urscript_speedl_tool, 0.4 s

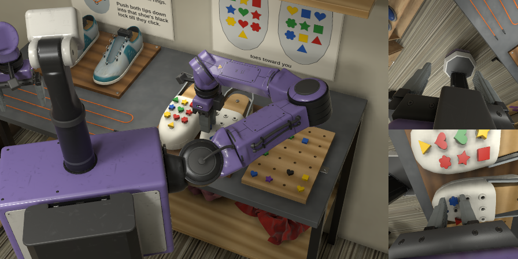R -9 1176 1223, 0 100 0, 44 0 90, 29. L -499 1016 1160, 0 100 0, 99 0 15, 94. Base. Camera 1263, -3 70 71, 100 4 0

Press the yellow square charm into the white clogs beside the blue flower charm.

speedl(in_tool([-0.001, -0.001, -0.003, 0.00, 0.00, 0.00]), a=5) # right
rq_move(176) # right
speedl(in_tool([0.000, 0.000, 0.000, 0.00, 0.00, 0.00]), a=5) # left
rq_move(0) # left
set_base([0.000, 0.000, 0.000])
